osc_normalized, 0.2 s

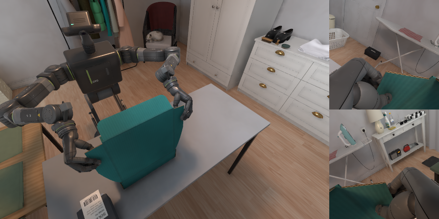R 726 -192 279, 57 60 -57, 72 -69 -1, 3, tips 14 33 125, 20 49 125, 4 52 125, -13 59 122, -27 49 109. L 725 168 280, 57 -59 -56, -71 -70 1, 2, tips 14 -37 125, 21 -51 125, 4 -56 126, -12 -64 122, -28 -49 109. Base. Camera 1069 -138 782, -59 38 -71, 56 83 -1

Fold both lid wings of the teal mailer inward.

[-0.013, 0.006, 0.000, 0.004, 0.001, -0.099, 1.00, 0.000, 0.000, 0.000, 0.000, 0.000, 0.000, 0.000, 0.000, 0.000, 0.000, 0.000, 0.000, 0.000, 0.000, 0.000, -0.016, -0.007, 0.000, -0.001, -0.001, 0.094, 1.00, 0.007, 0.001, 0.000, 0.000, 0.000, 0.000, 0.000, 0.000, 0.000, 0.000, 0.000, 0.000, 0.000, 0.000, 0.000, 0.000, 0.000, 0.000]
